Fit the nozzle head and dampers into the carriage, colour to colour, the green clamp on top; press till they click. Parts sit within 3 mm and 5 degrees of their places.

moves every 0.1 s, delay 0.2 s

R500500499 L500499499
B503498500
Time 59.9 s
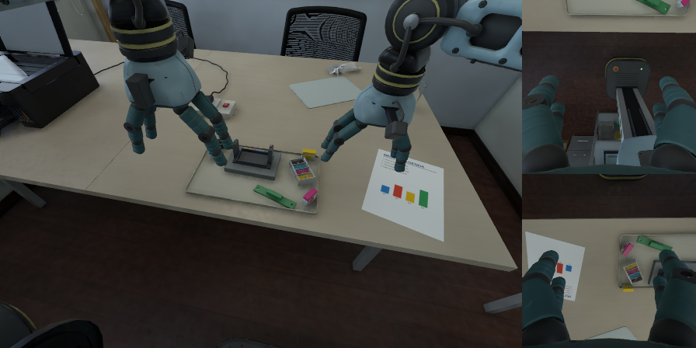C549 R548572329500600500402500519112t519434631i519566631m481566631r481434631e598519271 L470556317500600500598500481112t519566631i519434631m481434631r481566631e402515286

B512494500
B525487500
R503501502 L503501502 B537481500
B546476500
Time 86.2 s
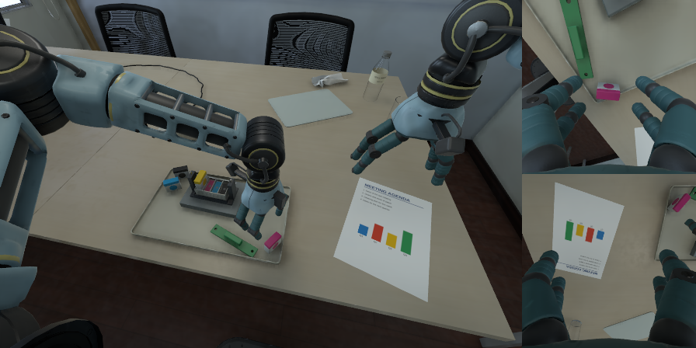C549 R561572321500600500402500519112t519434631i519566631m481566631r481434631e608521261 L503613315500600500564500577060t519538631i519462631m481462631r481538631e432529311

R499500499 L508512491
L503506496
hold
hold
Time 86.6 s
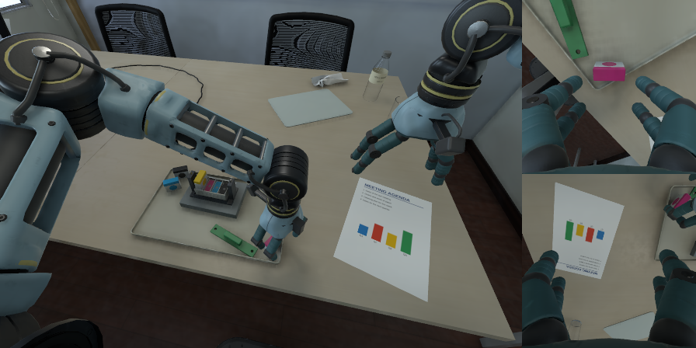C549 R561572321500600500402500519112t519434631i519566631m481566631r481434631e608521261 L511619308501600500570500571060t519538631i519462631m481462631r481538631e441532313

hold
hold
hold
L499500499
L498500499
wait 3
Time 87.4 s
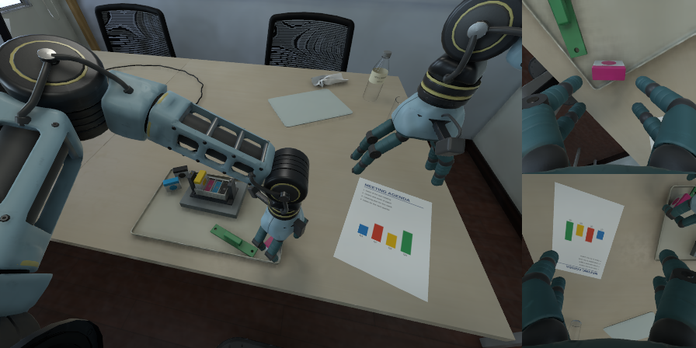C549 R561572321500600500402500519112t519434631i519566631m481566631r481434631e609521261 L511620308501600500570499571060t519538631i519462631m481462631r481538631e441533313

L499509500
L499518500500501501500
L499522500
L500519500
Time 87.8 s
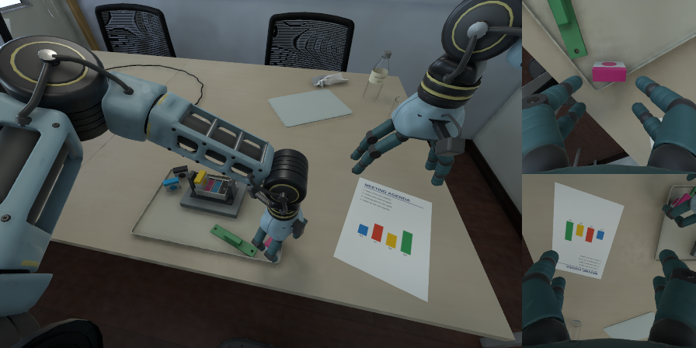C549 R561572321500600500402500519112t519434631i519566631m481566631r481434631e609521261 L511621308501600500570499571060t519538631i519462631m481462631r481538631e441533313

L500511500501500500500
L499505499
hold
hold
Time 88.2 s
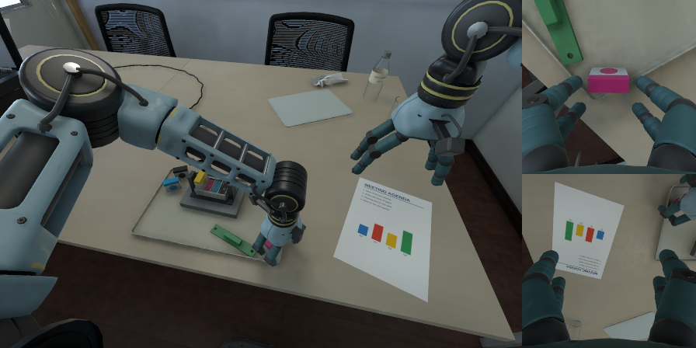C549 R561572321500600500402500519112t519434631i519566631m481566631r481434631e608521261 L511627308500600500571500571060t519538631i519462631m481462631r481538631e443536314

hold
Lt500494500i500506500m500506500r500494500
Lt500488500i500512500m500512500r500488500
Lt500488500i500512500m500512500r500488500
Lt500488500i500512500m500512500r500488500
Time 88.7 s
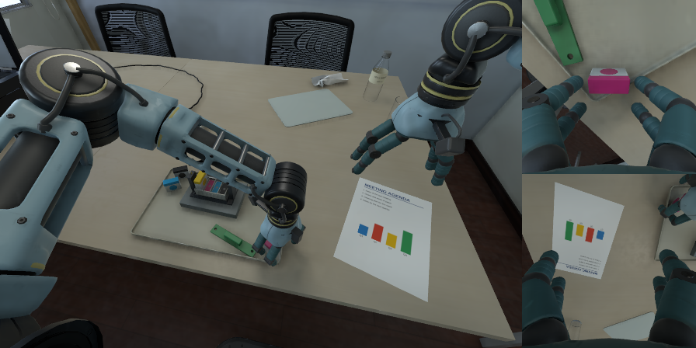C549 R561572321500600500402500519112t519434631i519566631m481566631r481434631e609521261 L511628308500600500571500571054t519535631i519464631m481465631r481535631e443536314

Lt500495499i500509498m500508498r500492498
Lt500483494i500528490m500524491r500476491
Lt500472487i500544476m500537479r500463479
Lt500468485i500547472m500535478r500464477
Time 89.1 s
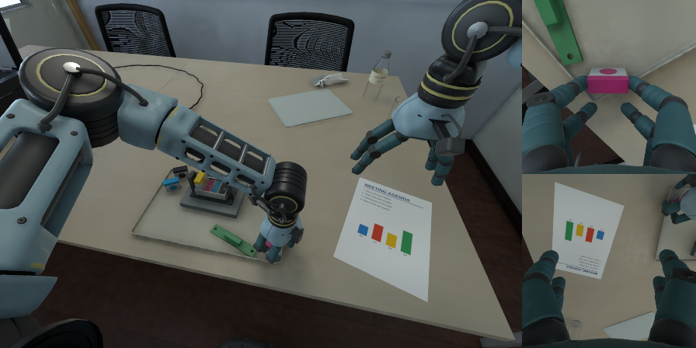C549 R561572321500600500402500519112t519434631i519566631m481566631r481434631e608521261 L511627308500600500571500571039t519527631i519471632m481478630r481522630e443536314

L498498500t500465484i500551469m500525484r500475484
L492486506500498500500m500523485
L484473515500495500500
L472462527500490500500m500524483r500476483
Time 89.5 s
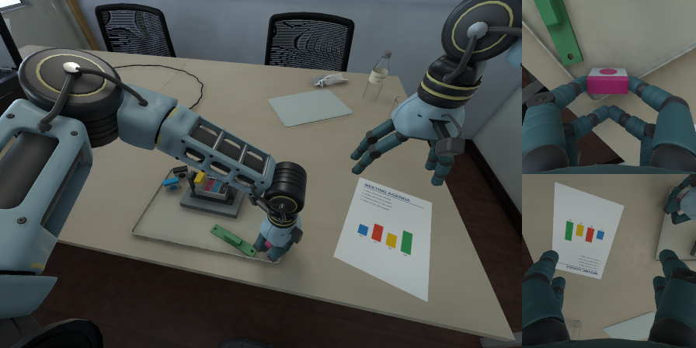C549 R561572321500600500402500519112t519434631i519566631m481566631r481434631e608521261 L511627308500600500571500571037t519525630i519472631m481495624r481505624e443536314

L461457536500485500500
L454457542500482500500e452483485
L451459545500481500500
L450463547500481501500
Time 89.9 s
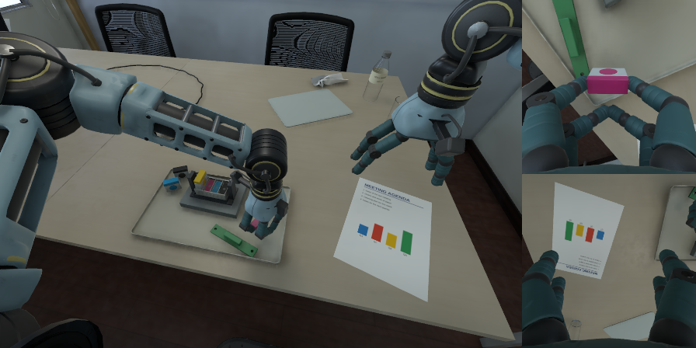C549 R561572321500600500402500519112t519434631i519566631m481566631r481434631e609521261 L501615318500600500561500579037t519525630i519472631m481495624r481505625e432531311

L449467549500481501500
L447477551500480501500
L447489550500481501500
L454509542500484501500
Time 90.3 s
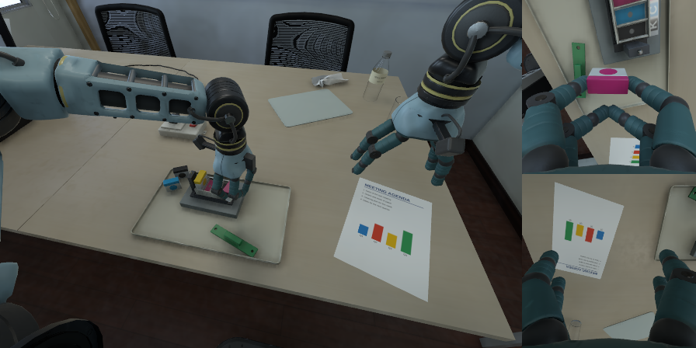C549 R561572321500600500402500519112t519434631i519566631m481566631r481434631e609521261 L484602334501600500542500591037t519525630i519472631m481495624r481505625e417528305

L466525531500488501500e493513501
L480533518501493501500e500511504
L491531508
L497520502
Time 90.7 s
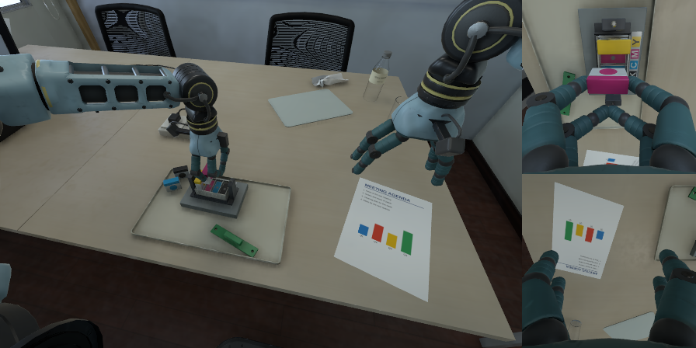C549 R561572321500600500402500519112t519434631i519566631m481566631r481434631e609521261 L470606348501600499525501597037t519525630i519472631m481495624r481505625e410531303

hold
L499502499
hold
hold
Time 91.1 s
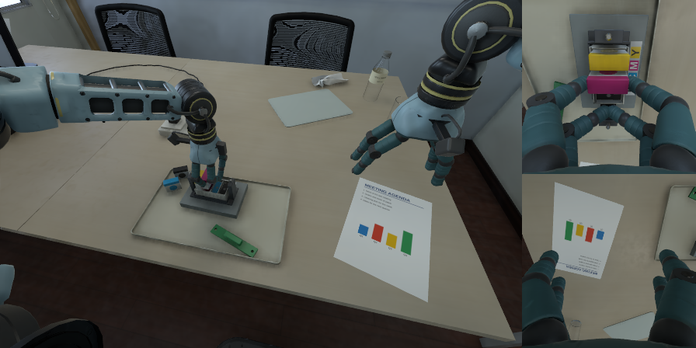C549 R561572321500600500402500519112t519434631i519566631m481566631r481434631e609521261 L468612349500600500523500597037t519525630i519472631m481495624r481505625e411534304

hold
L501501500
L501502500499500501500
L501504500
L500506500
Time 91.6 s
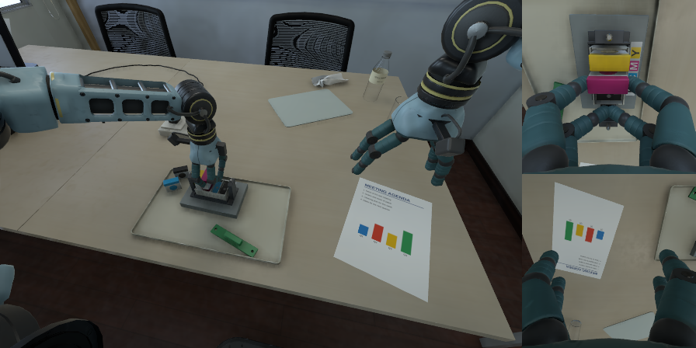C549 R561572321500600500402500519112t519434631i519566631m481566631r481434631e609521261 L468612349500600500523500597037t519525630i519472631m481495624r481505625e410534304

L500507499
L500507499
L500506499
L500506499
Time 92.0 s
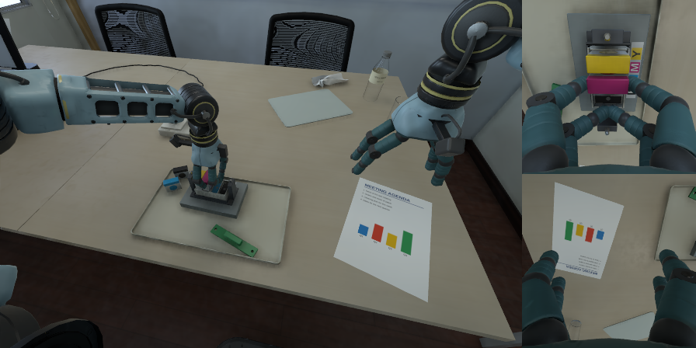C549 R561572321500600500402500519112t519434631i519566631m481566631r481434631e609521261 L468615350499600499523501597037t519525630i519472631m481495624r481505625e412535305

L500506499
L500509499
L499511499
L499513499
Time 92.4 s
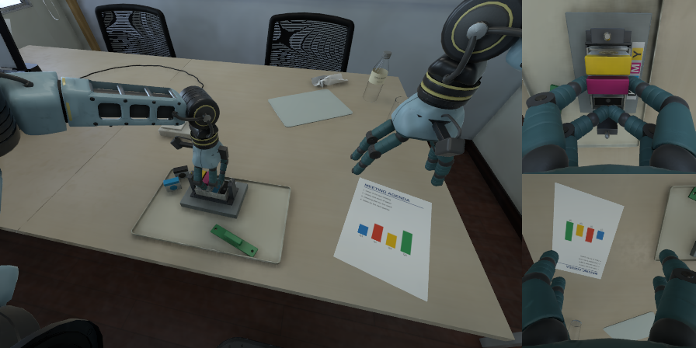C548 R561572321500600500402500519112t519434631i519566631m481566631r481434631e609521261 L468616350499600500523501597037t519525630i519472631m481495624r481505625e412535306

L499515499
L499517499
L499518499
L499500500500500499500
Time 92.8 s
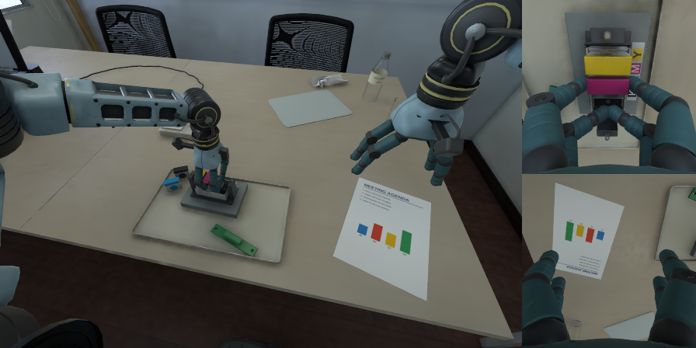C548 R561572321500600500402500519112t519434631i519566631m481566631r481434631e609521262 L468617351498600500524500597036t519525630i519472631m481495624r481505625e412536307

hold
L499501500
hold
hold
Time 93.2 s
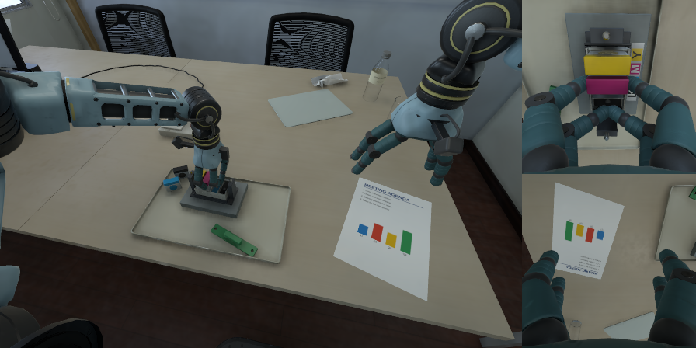C549 R561572321500600500402500519112t519434631i519566631m481566631r481434631e609521262 L468616350497600500524501597037t519524630i519472631m481495624r481505625e413535306

hold
L499501499500500499500t500482494i500529489m500513492r500487492
Lt500501500i500501500m500501500r500501500
L499500498t500502500i500498500m500498500r500502500
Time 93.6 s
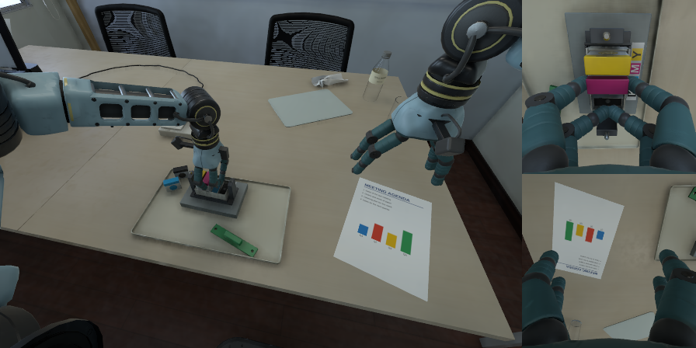C549 R561572321500600500402500519112t519434631i519566631m481566631r481434631e609521261 L468616350498600500524501597037t519525630i519472631m481495624r481505625e412535306

Lt500504500i500496500m500496500r500503500
L499499499t500510500i500490500m500482503r500517503
L500498499t500515501i500487500m500475505r500525505
L500497499t499509501i500494500m500476505r500524505
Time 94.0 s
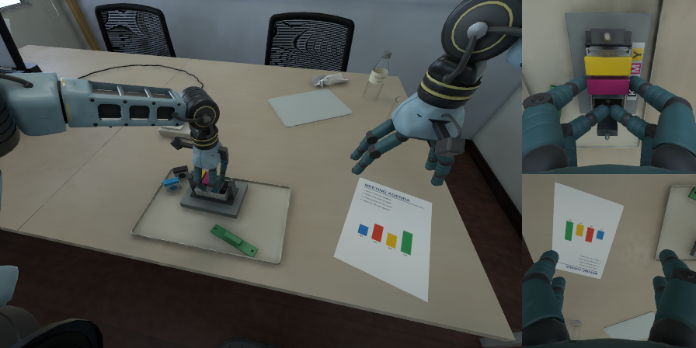C549 R561572321500600500402500519112t519434631i519566631m481566631r481434631e609521261 L468616349499600500524501597045t519529630i519468631m481491625r481509625e412535305

L500494499500499500500t499502501i500499500m500484503r500516503
L496481502500493500500i500502500m500491501r500509501
R500500499 L490466506500483500500m500495501
L480464513500466499500r500503500
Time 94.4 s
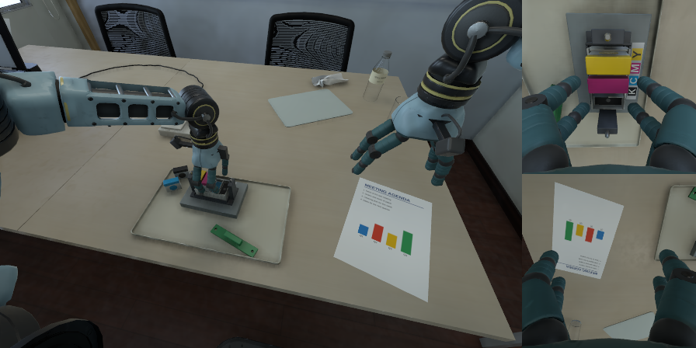C549 R561572321500600500402500519112t519434631i519566631m481566631r481434631e609521261 L468615350499600500523501597063t518539631i519460631m481466631r481534631e412535305

L472472519500450499500
L467487525500440499500m500499500
L464498527499436500500r500501500
L464507527499435500500
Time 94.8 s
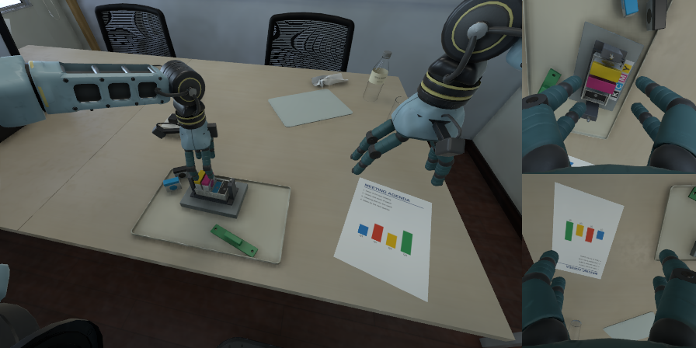C549 R561572321500600500402500519112t519434631i519566631m481566631r481434631e609521261 L461604355500600499481501598061t518538631i519461631m481463631r481537631e408532302

L464512526500435500500
L465516525501435500500e498516504
L466519525501436501500e500519505
L467524523500437501500e503519506
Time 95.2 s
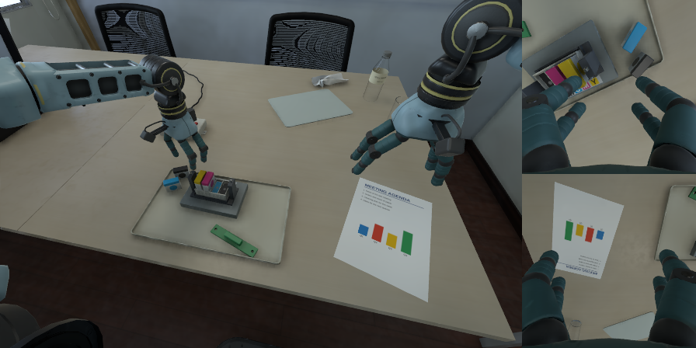C549 R561572321500600500402500519112t519434631i519566631m481566631r481434631e609521261 L449607364501600499418502557061t518538631i519461631m481462631r481537631e407534302

L470528521500442501500
L478529516501457501500
L487526510501474501500
L494518504501489500500
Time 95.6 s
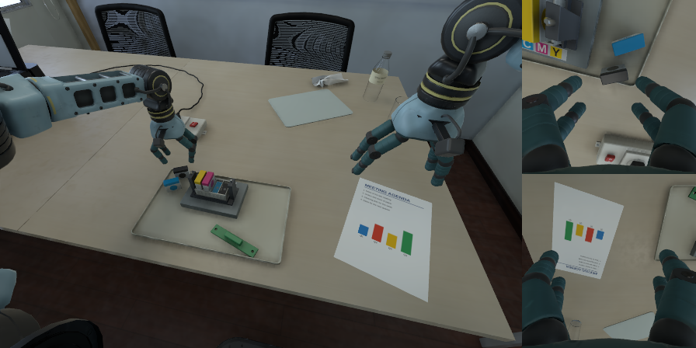C549 R561572321500600500402500519112t519434631i519566631m481566631r481434631e609521261 L438615372501600499401501487061t518538631i519461631m481462631r481538631e408540304

L498509500501496500500
L500502499
hold
hold
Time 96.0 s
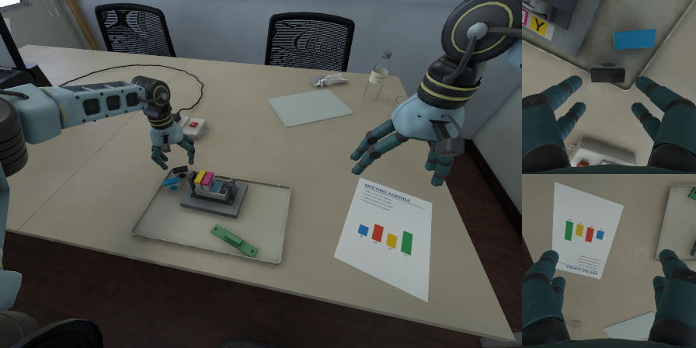C549 R561572321500600500402500519112t519434631i519566631m481566631r481434631e609521261 L435621374501600500404501471061t518538631i519461631m481462631r481538631e409544305

hold
hold
L501498498
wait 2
L501499499
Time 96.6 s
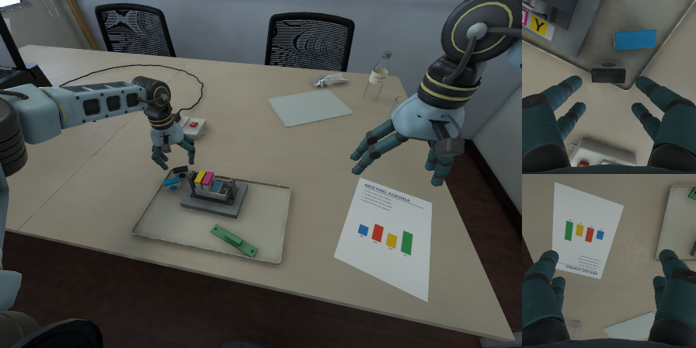C549 R561572321500600500402500519112t519434631i519566631m481566631r481434631e609521261 L436621374501600500404501472061t518538631i519461631m481462631r481538631e409544305

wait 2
L500508499
L500515499500500501500
L500519499
L501516499
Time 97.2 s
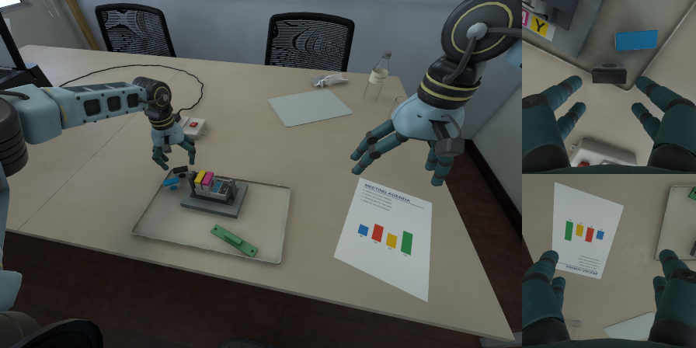C549 R561572321500600500402500519112t519434631i519566631m481566631r481434631e609521261 L436622374501600500404501472061t518538631i519461631m481462631r481538631e409544305

L501510499500500501500
hold
hold
hold
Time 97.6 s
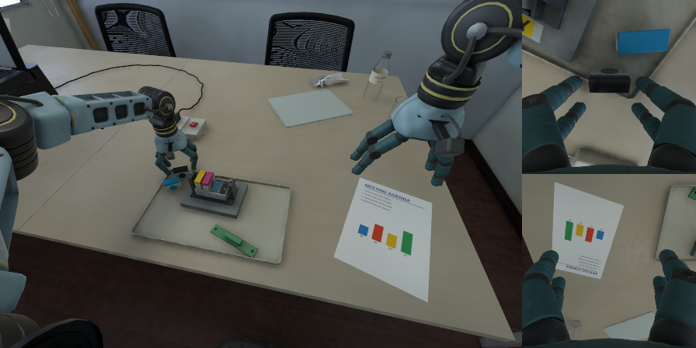C549 R561572321500600500402500519112t519434631i519566631m481566631r481434631e609521261 L436628374500600500404500472061t518538631i519461631m481462631r481538631e411546306

Lt500494500i500506500m500506500r500494500
Lt500488500i500512500m500512500r500488500
Lt500488500i500512500m500512500r500488500
Lt500487500i500512500m500512500r500488500
Lt500494498i500508498m500508498r500493498
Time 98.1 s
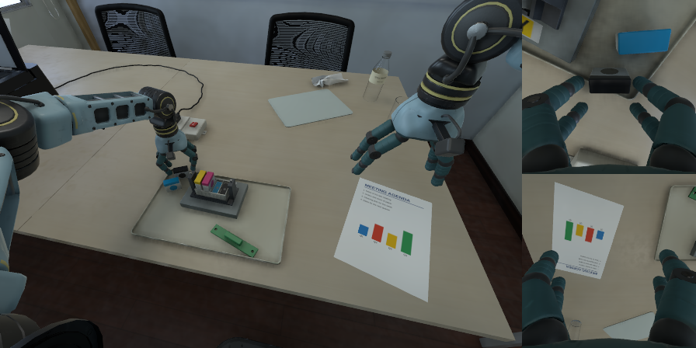C549 R561572321500600500402500519112t519434631i519566631m481566631r481434631e609521261 L436628374499600500404499472050t518533632i519466631m481467631r481533631e411546306

Lt500483493i500528490m500524490r500476491
Lt500472487i500544477m500537479r500463480
Lt500468485i500548472m500536477r500464477
Lt500467485i500550470m500524485r500476484
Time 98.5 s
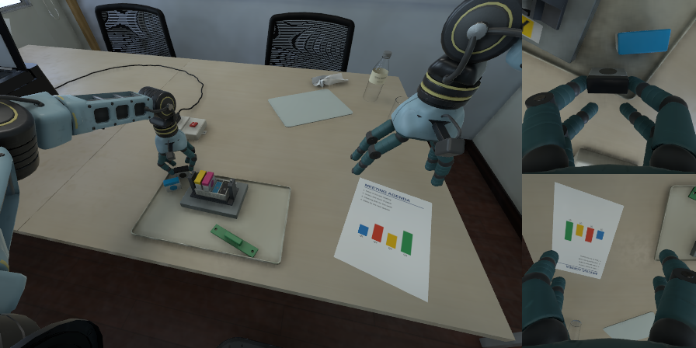C549 R561572321500600500402500519112t519434631i519566631m481566631r481434631e609521261 L436628374500600500404500472038t518526631i519471631m481482629r481518629e411546306

Lt500466484i500551469m500523485r500476484
hold
Li500550470m500523484
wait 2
Lt501468488m500486506r500516506
Lm500482506r500518506
Lm500482506r500518506
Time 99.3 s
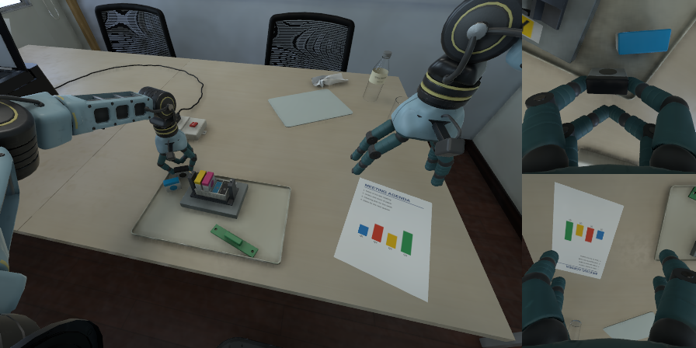C549 R561572321500600500402500519112t519434631i519566631m481566631r481434631e609521261 L436628374500600500404499472037t518525630i519472631m481495624r481505625e411546306

Lm500482504r500517503
Lt499468486m500484502r500516501
Lm500486500r500514500
hold
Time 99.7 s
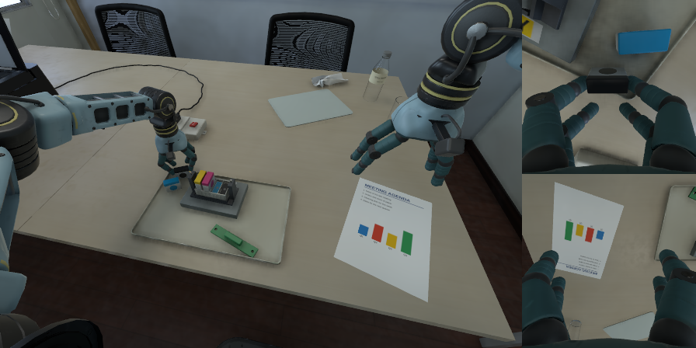C549 R561572321500600500402500519112t519434631i519566631m481566631r481434631e609521261 L436628374500600500404499472037t519525631i519472631m481477631r481523631e411546306

hold
hold
hold
L502481498500503500500
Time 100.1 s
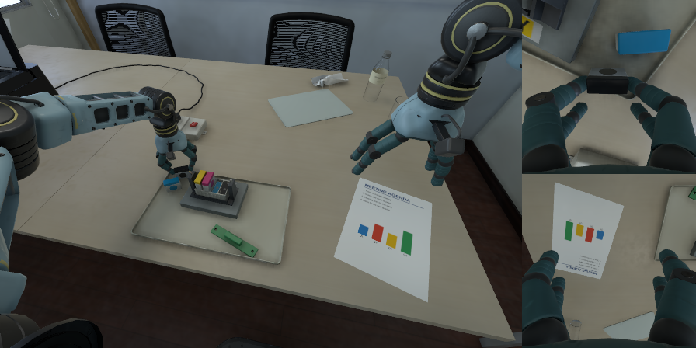C549 R561572321500600500402500519112t519434631i519566631m481566631r481434631e609521261 L436628374500600500404499472037t518525631i519472631m481464631r481537631e411546306

L505463495500509500500
L514446490500524500500
L524442483500539500500
L533447478500552500500
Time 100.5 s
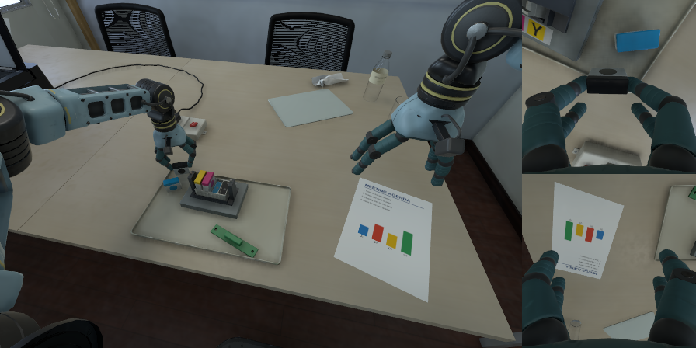C549 R561572321500600500402500519112t519434631i519566631m481566631r481434631e609521261 L437621373500600500403500478037t518525631i519472631m481463631r481537631e410544305

L538456474500558500500e499480495
L542467471499562500500
L545475470499563500500
L547483468499563500500
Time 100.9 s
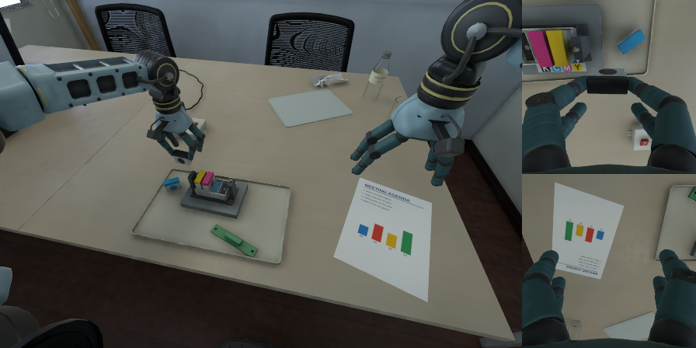C549 R561572321500600500402500519112t519434631i519566631m481566631r481434631e609521261 L448604367500600501407499536037t518525631i519472631m481463631r481537631e407537302

L548490468500562500500
L548500467500562500500
L546510469499560500500e517499509
L540522472499553500500e518504511
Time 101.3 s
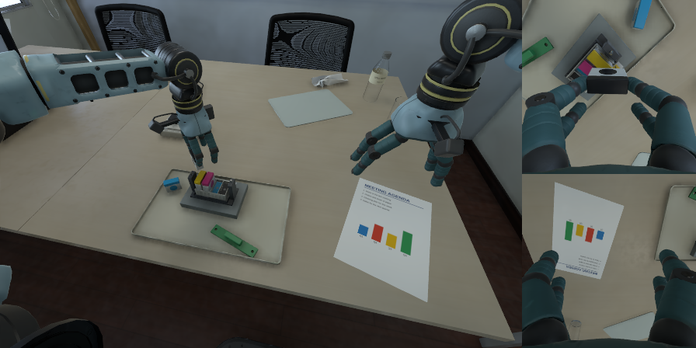C549 R561572321500600500402500519112t519434631i519566631m481566631r481434631e609521261 L464598356500600501456499590037t518525631i519472631m481463631r481537631e409534303

L533531478499543500500
L521534485500528500500
L510531492500515499500
L503520496
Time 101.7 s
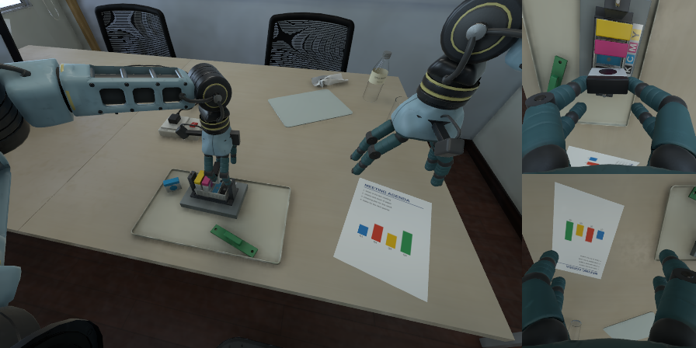C549 R561572321500600500402500519112t519434631i519566631m481566631r481434631e609521261 L477606348499600500515500599037t518525631i519472631m481463631r481537631e414534306

hold
hold
hold
hold
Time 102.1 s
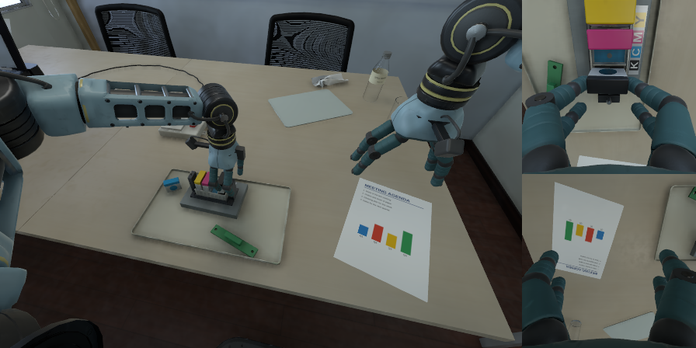C549 R561572321500600500402500519112t519434631i519566631m481566631r481434631e609521261 L479613346500600500524500597037t518525631i519472631m481463631r481537631e416538308

hold
hold
L499499500
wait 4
L500501499
L500503500500499500500
L500505500
L500506500
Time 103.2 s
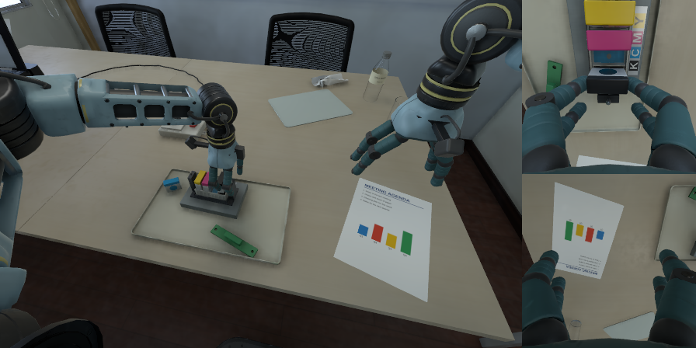C549 R561572321500600500402500519112t519434631i519566631m481566631r481434631e609521261 L479613347500600500523500597037t518525631i519472631m481463631r481537631e415538308

L500506499
L500506499
L500506499
L500507499
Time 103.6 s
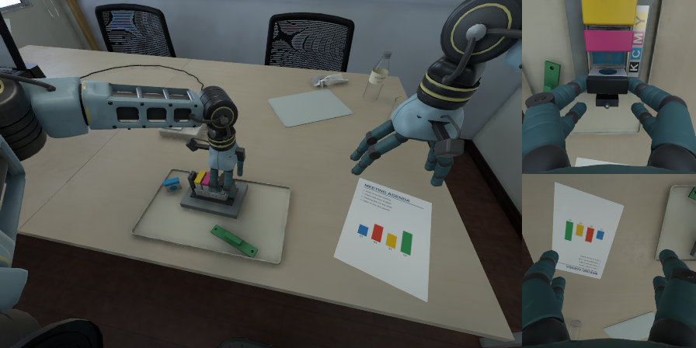C549 R561572321500600500402500519112t519434631i519566631m481566631r481434631e609521261 L479615347500600500523500597037t518525631i519472631m481463631r481537631e416539308

L500507499
L500509499
L500511499
L499513499
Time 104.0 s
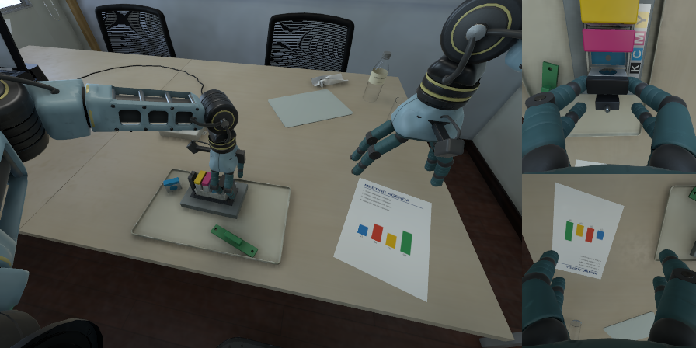C548 R561572321500600500402500519112t519434631i519566631m481566631r481434631e609521261 L479616347500600501523499597037t518525631i519472631m481463631r481537631e416540309

L499514499
L499516500
L499518500
L499501501500500500500
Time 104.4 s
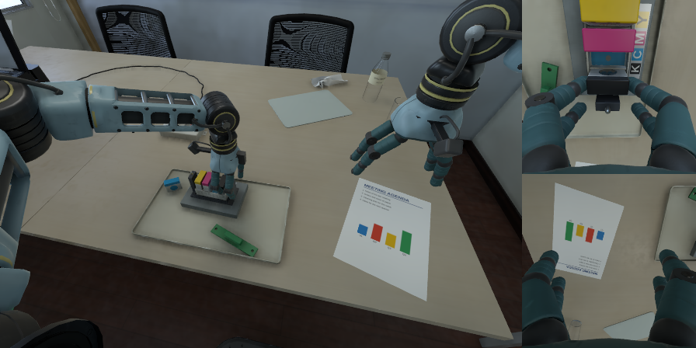C548 R561572321500600500402500519112t519434631i519566631m481566631r481434631e609521262 L479617348499600501523499597036t518525631i519472631m481463631r481537631e417540310

L499500500499500499500
hold
hold
hold
